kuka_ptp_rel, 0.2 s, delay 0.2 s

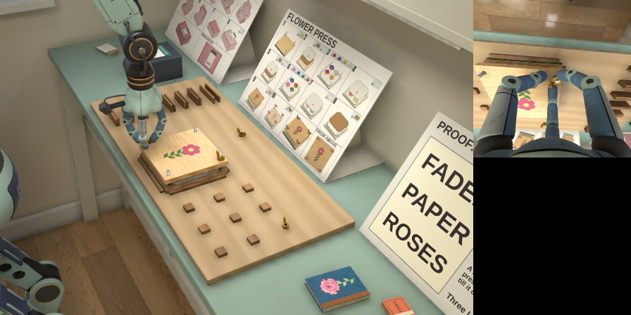R joints 1 23 126 2 24 -76, 374 -6 882, 0 1 -100, 30 96 1, 20, tips 0 -18 146, 16 8 146, -16 10 147. Torso joints 283. Base. Camera 161 -1090 1632, 31 75 -59, 93 -36 3

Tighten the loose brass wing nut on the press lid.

PTP_REL {A1 -0.63, A2 0.00, A3 0.31, A4 -0.40, A5 -0.34, A6 26.36}
GRIP(19.7)
SET_index({index_x -1.0, index_y 0.6, index_z -0.8})
